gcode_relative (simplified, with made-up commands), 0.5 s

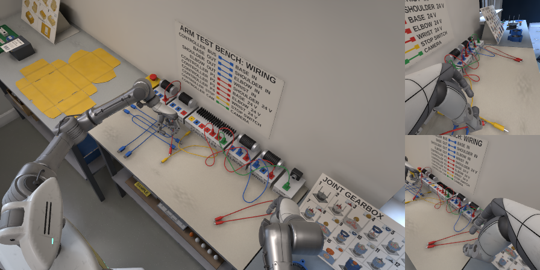R 563 -330 1123, -12 32 -94, 93 37 0, 12, tips 15 31 134, 17 71 135, 7 47 80, -11 43 71. L 661 248 934, -35 -29 -89, -65 76 0, 11, tips 16 -31 122, 18 -70 124, 7 -47 80, -11 -43 71. Base. Camera 132 -455 2058, 44 42 -79, 69 -73 0

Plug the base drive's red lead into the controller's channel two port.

T1 G91 G1 X0.0 Y0.0 Z0.0 A0.0 B0.0 C0.0 S11.9
T2 G91 G1 X17.3 Y13.7 Z-68.0 A6.4 B-7.5 C-3.1 S10.7
